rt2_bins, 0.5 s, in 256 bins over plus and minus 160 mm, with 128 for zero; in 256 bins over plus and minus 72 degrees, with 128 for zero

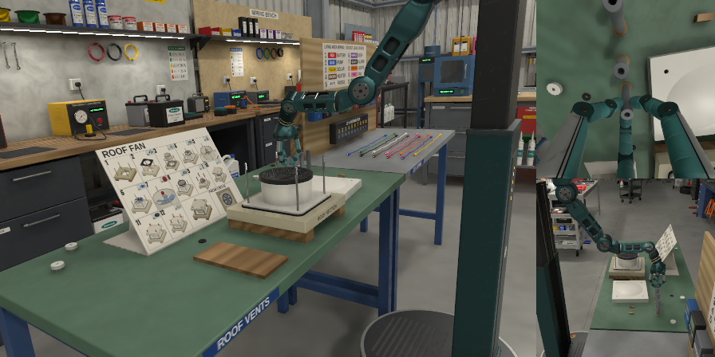R 580 25 893, 0 -1 -100, -84 54 0, 11, tips 0 -13 152, 13 8 152, -12 7 152. Base. Camera -268 1293 1233, 58 -77 -26, -81 -58 -6

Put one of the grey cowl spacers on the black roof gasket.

0 127 130 146 128 128 128 255 128 127 128 129 129 129 126 129 130 128 128 128
